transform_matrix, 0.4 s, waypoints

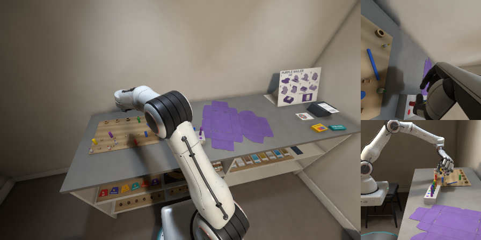R 624 92 922, -39 -42 -82, 73 -69 0, 6, tips 25 47 155, 25 87 157, 9 62 105, -14 57 94, -30 55 84. Base. Camera 22 138 1519, 70 -17 -69, -24 -97 0
matrix: 0.562 0.728 -0.393 0.624 0.596 -0.686 -0.418 0.092 -0.574 0.001 -0.819 0.922; gripper: 0.006; thumb: 0.025 0.047 0.155; index: 0.025 0.087 0.157; middle: 0.009 0.062 0.105; ring: -0.014 0.057 0.094; little: -0.030 0.055 0.084
base: 0.000 0.000 0.000

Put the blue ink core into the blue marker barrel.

matrix: 0.833 0.504 -0.229 0.650 0.486 -0.864 -0.135 0.134 -0.266 0.001 -0.964 0.903; index: 0.025 0.086 0.157; middle: 0.008 0.062 0.105
